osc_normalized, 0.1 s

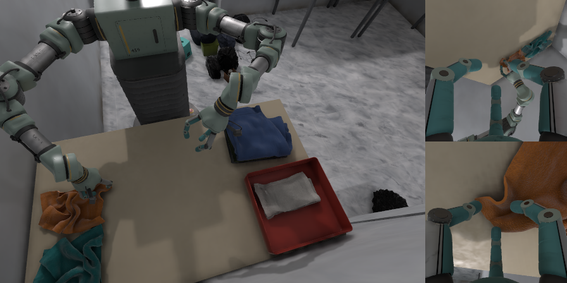R 574 -302 35, -1 0 -100, -26 -97 0, 50, tips 0 -33 147, 28 17 147, -29 17 147. L 576 106 259, 15 -57 -81, 98 1 17, 50, tips 0 33 147, 29 -17 147, -28 -16 146. Base. Camera 887 47 897, -41 16 -90, 26 96 5

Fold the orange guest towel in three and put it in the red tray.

[0.000, -0.001, -0.010, -0.003, -0.003, -0.011, 0.29, 0.000, 0.000, 0.000, 0.000, 0.000, 0.000, 0.000, 0.000, 0.000, 0.000, 0.000, 0.000, 0.000, 0.000, 0.000, 0.30, 0.000, 0.000, 0.000, 0.000, 0.000, 0.000, 0.000, 0.000, 0.000, 0.000, 0.000, 0.000]
